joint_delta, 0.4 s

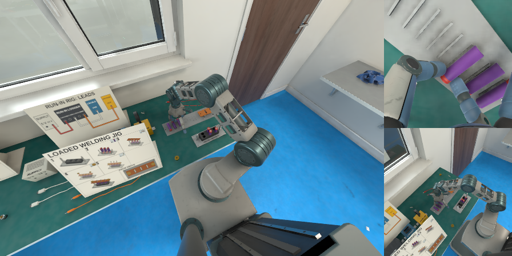R joints 76 -98 55 77 1 46 -73, 553 17 23, 5 1 -100, -8 100 0, 15, tips 0 -17 157, 123 0 139, 0 17 158, -123 0 139. Torso joints 541. Base. Head -23 57. Camera 4 136 769, 50 -21 -84, -39 -92 0

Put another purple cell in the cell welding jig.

R446563539428500532490498t500501499i499500501m500499500r500500501 T502 B500500500 E500500
